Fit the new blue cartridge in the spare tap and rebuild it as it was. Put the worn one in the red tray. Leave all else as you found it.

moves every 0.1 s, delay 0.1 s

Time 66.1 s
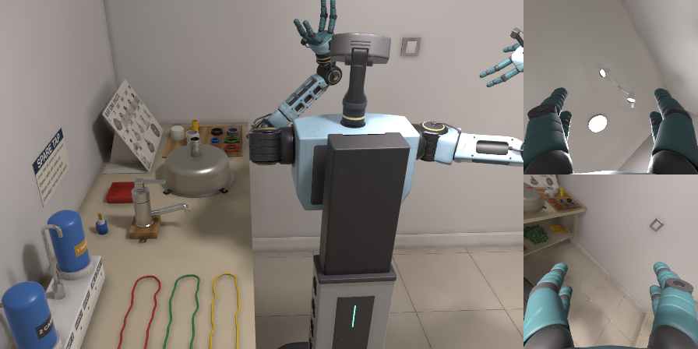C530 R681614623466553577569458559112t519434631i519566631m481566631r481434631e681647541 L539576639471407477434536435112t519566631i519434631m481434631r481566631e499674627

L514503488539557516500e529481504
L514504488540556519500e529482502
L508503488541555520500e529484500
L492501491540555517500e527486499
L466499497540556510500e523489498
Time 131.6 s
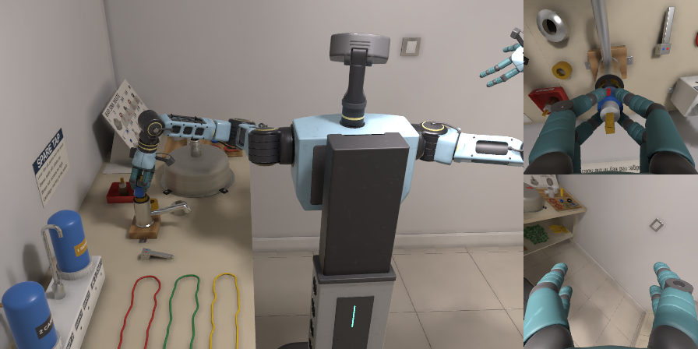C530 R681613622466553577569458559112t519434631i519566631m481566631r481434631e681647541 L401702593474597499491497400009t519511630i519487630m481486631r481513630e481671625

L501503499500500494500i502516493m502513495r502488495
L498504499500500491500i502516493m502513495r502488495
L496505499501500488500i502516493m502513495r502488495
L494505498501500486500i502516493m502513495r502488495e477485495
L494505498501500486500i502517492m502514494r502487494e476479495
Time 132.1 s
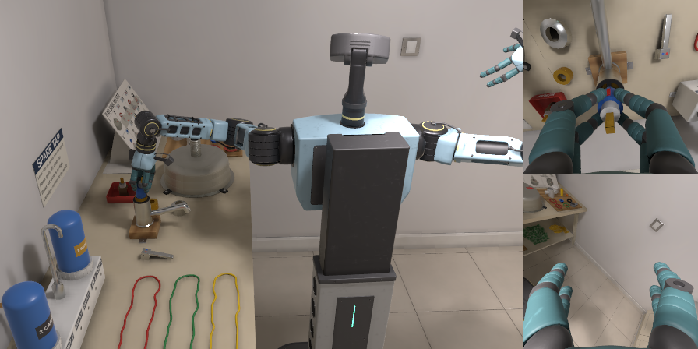C530 R681613622466553577569458559112t519434631i519566631m481566631r481434631e681647541 L401703593482598499490497401009t519511630i519487630m481486631r481513630e478670624

L494505498501500486500t499488495i502519491m502517493r502485493e476478494
L496505499501500489500t499489496i502517492m502514495r502487495e482482495
L497505499t499490496i502516492m502513495r502488495e489491496
L499506499i502516492m502513495r502488495
L500506499i502516493m502513495r502488495
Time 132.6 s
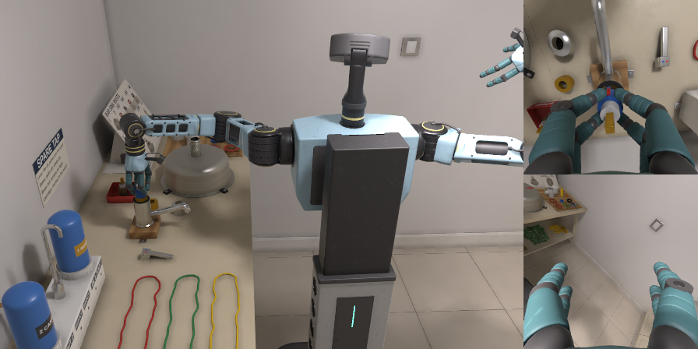C530 R681613622466553577569458559112t519434631i519566631m481566631r481434631e681647541 L400705593499600500490500400009t519511630i519487630m481486631r481513630e469663622

L500507499i502516493m502513495r502488495
L500507500i502516493m502513495r502488495
L500506499i502516493m502513495r502488495
Li502516493m502513495r502488495
Lt499489495i502517492m502514494r502487494
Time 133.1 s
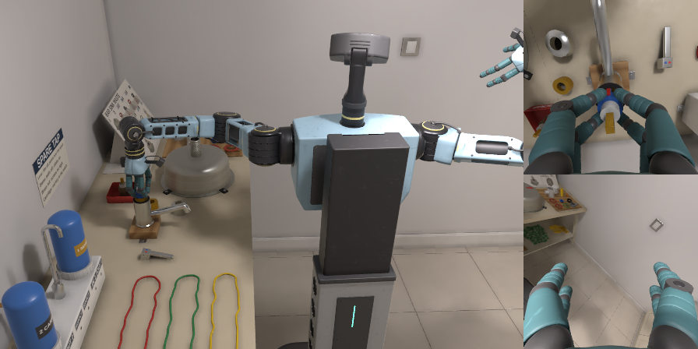C530 R681613622466553577569458559112t519434631i519566631m481566631r481434631e681647541 L400708593500600500490500400009t519511630i519487630m481486631r481513630e469664622

Lt499488495i502520491m502516493r502485494
Lt499487494i502522489m502519492r502483492
Lt499486493i502523488m502520491r502482491
Li502522488m502519491r502482491
L499501499t499493497i501512495m501510496r501491496
L499500499t500500501i500499500m500499500r500501500
L499499499t500502500i500498500m500498500r500502500
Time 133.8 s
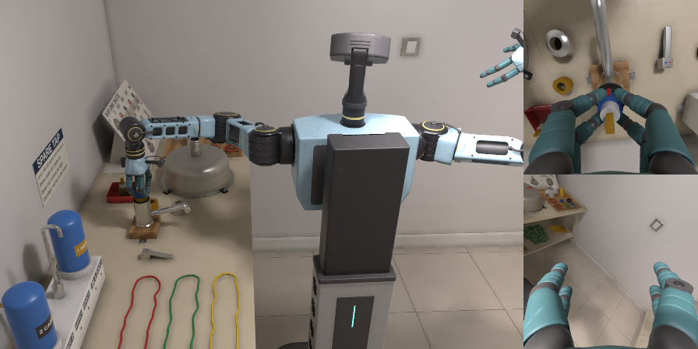C530 R681614622466553577569458559112t519434631i519566631m481566631r481434631e681647541 L400708593499600500490500400008t519511630i519487630m481486630r481513630e469664622

Lt500504500i500496500m500496500r500504500
L500498499t500512499i500490500m500489500r500510500
L500497499t499527500i500474500m500474500r500526500
L500492499t499527500i500473500m500474500r500526500
L500486499t500516500i500483500m500484500r500517500e498489501
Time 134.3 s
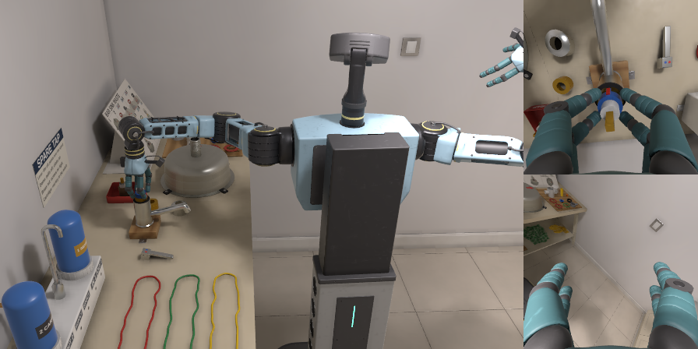C530 R681613622466553577569458559112t519434631i519566631m481566631r481434631e681647541 L400708593500600500490500400024t519520630i519480631m481479631r481520630e469664622

L500476499t500505500i500494500m500495500r500506500e498480502
L500467499t500499500e499470503
Re500501500 L500459505500492500500e501461503
L500454515500477500500e504459503
L499463530500460499500e510462504
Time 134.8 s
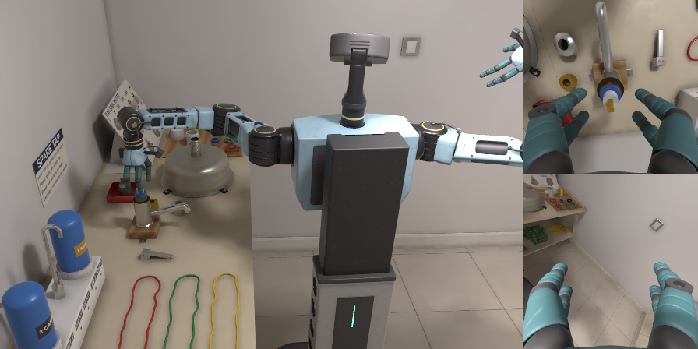C530 R681613622466553577569458559112t519434631i519566631m481566631r481434631e681647541 L400698593500600500492500400064t518540631i519460631m481460631r481540631e469656623

L498481545500445500500e512477505
L497505554500435500500e513495506
L496525556500430500500e513508506
L497541552500428500500
L497551546501428500500
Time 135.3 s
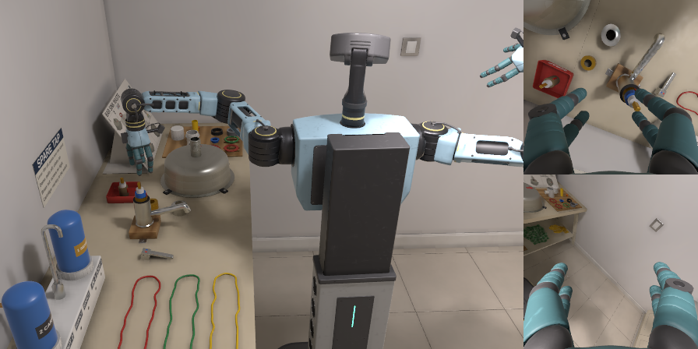C530 R681614622466553577569458559112t519434631i519566631m481566631r481434631e681647541 L399692609500600499557499418063t518540631i519460631m481460631r481539631e473648625

L498558538501428501500
L499563531501428501500
L500565523501428501500
L500564516501427501500
L500557510501431501500
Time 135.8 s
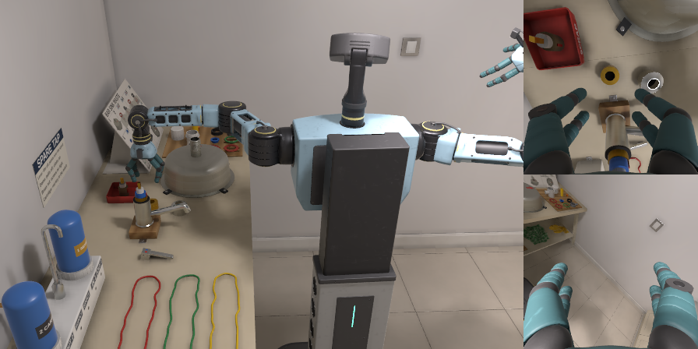C530 R681613622466553577569458559112t519434631i519566631m481566631r481434631e681647542 L398714625500600499600500501063t518539631i519460631m481460631r481539631e474658625

L499547505501437501500
L500533501501451501500
L500519499501470501500
hold
hold
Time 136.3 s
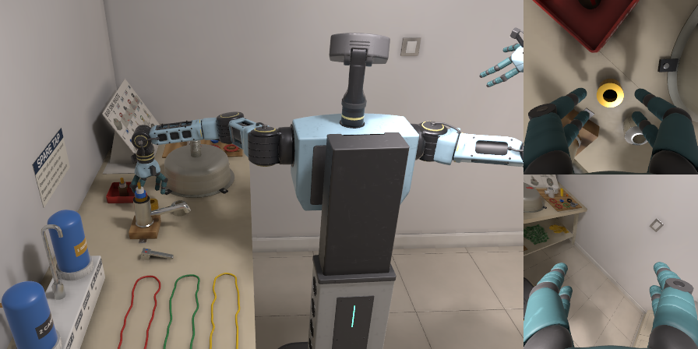C530 R681613622466553577569458559112t519434631i519566631m481566631r481434631e681647542 L398731628500600499570500571063t518539631i519460631m481460631r481539631e474665624

hold
hold
hold
L499506499t500495500i500505500m500505500r500495500
L499512499
L499519499t500495500i500505500m500505500r500495500
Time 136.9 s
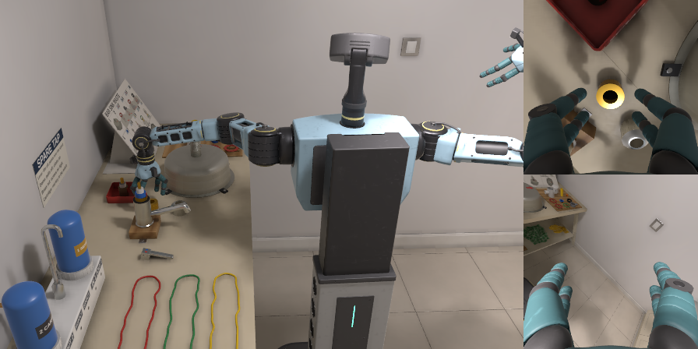C530 R681613622466553577569458559112t519434631i519566631m481566631r481434631e681647542 L398732628500600500567500574062t518539631i519461631m481461631r481539631e474666624

L499522499t500495500i500505500m500505500r500495500
L499520499t500495500i500505500m500505500r500495500
L499516499t500495500i500505500m500505500r500495500
Lt500495500i500505500m500505500r500495500
Lt500495500i500505500m500505500r500495500
